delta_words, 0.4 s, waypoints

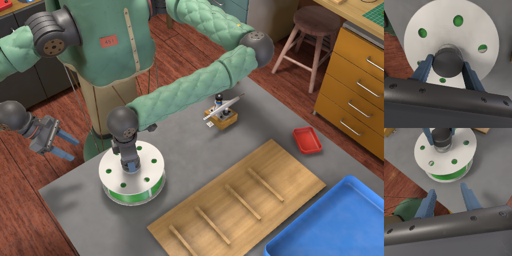R -382 1026 763, 69 72 -5, -7 0 -100, 51. L -201 1058 746, -2 99 10, 26 10 -96, 59. Camera 1168, 0 77 64, 100 0 0

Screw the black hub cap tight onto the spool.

R down 1 near 1 tipright 1 L left 1 down 4 away 4 tipnear 5 tipright 2 close 6
